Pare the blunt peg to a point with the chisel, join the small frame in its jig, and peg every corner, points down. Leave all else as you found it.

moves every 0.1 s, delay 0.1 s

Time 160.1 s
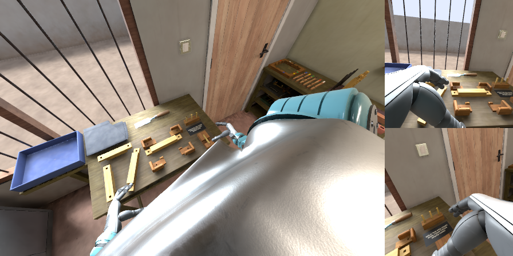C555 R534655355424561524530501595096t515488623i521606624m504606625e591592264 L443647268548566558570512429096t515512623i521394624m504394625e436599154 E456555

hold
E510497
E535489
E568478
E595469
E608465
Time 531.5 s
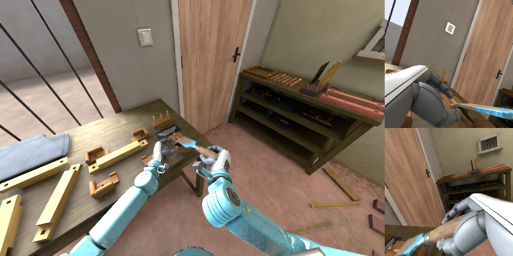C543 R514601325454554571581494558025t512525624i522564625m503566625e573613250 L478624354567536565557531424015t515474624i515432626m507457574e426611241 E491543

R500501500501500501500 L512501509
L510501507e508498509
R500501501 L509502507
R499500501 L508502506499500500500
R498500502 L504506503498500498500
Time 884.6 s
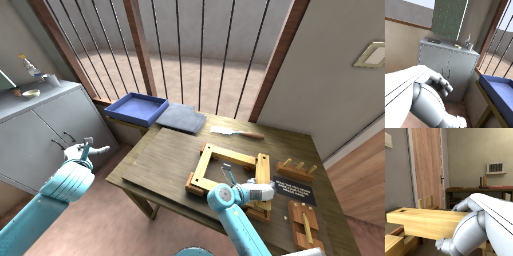C543 R570626307554560559584466457018t515524623i521562625m504552623e556615226 L409596327509557581599500489056t515489624i521418626m504418626e390596231 E491543

R501500500500500500500
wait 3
R500500500
hold
hold
R500501500499500499500
R500503500499499498500m500498499
R500504500
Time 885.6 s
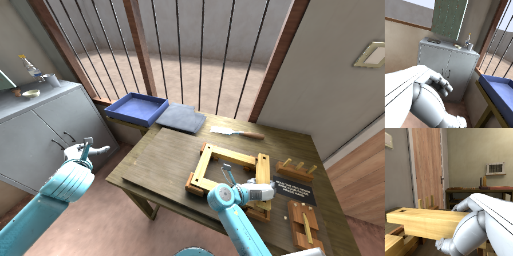C543 R570626307555560558583465457018t515524623i521562625m504552623e556615227 L409596327509557581599500489056t515489624i521418626m504418626e390596231 E491543

R500505500
R500505500
R499504500
R498503500
R498503500
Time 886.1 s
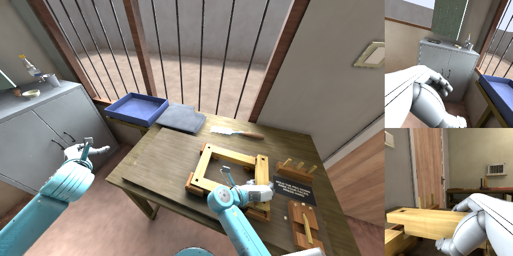C543 R570629307555559559583464458018t515524623i521562625m504552623e557615226 L409596327509557581599500489056t515489624i521418626m504418626e390596231 E491543

R498504500
R500504500
R502503499
R502502499498500500500
R501503499496500501500i498470485m501499500
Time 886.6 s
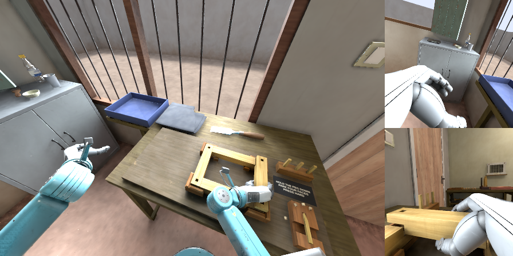C543 R570631307555560559583464458018t515524623i521562625m504552623e556615226 L409596327509557581599500489056t515489624i521418626m504418626e390596231 E491543

R501503500495500501500
R502502502497500501500
R502502503
R502503502
R501504501
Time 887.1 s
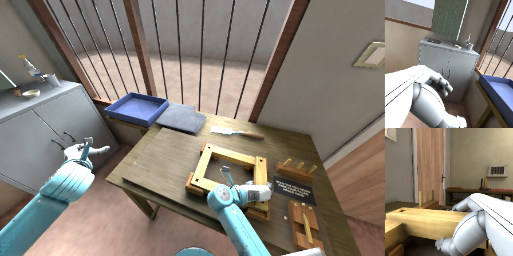C543 R570632307554563555584463460019t515524623i522562625m505553624e556615227 L409596327509557581599500489056t515489624i521418626m504418626e390596231 E491543

hold
hold
hold
R500500500500500500500
hold
hold
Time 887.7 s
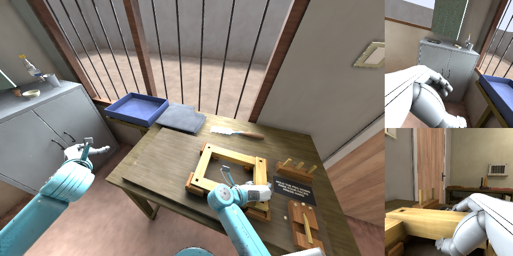C543 R570632307553565554585465460019t515524623i522562625m505553624e556615227 L409596327509557581599500489056t515489624i521418626m504418626e390596231 E491543

hold
R501500501500500499500t503525493i497474488
R501502502499500499500t501511498i498488496m500499500
R502502502498500499500t500499500i499500500m500501500
R502502502497500500500t500499500i499501500
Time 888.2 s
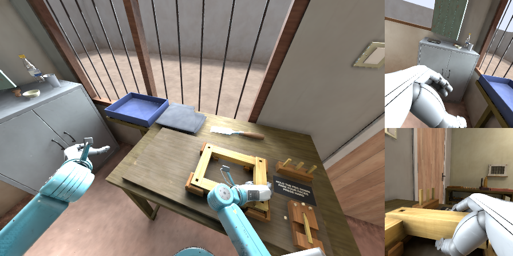C543 R570633307553565554585464461020t515523623i523563625m505553624e556615227 L409596327509557582599500489056t515489624i521418626m504418626e390596231 E491543

R501502502497500502500t500499500i500502500m500502500e503501504
R500501502497500503500t500499500i501502500m500503500e505501505
R500500501497500503500t501496500i501505500m500506500
R500500501497500504500t501489501i500512500m500515500
R500500501498500505500t501481501i499516500m500530500
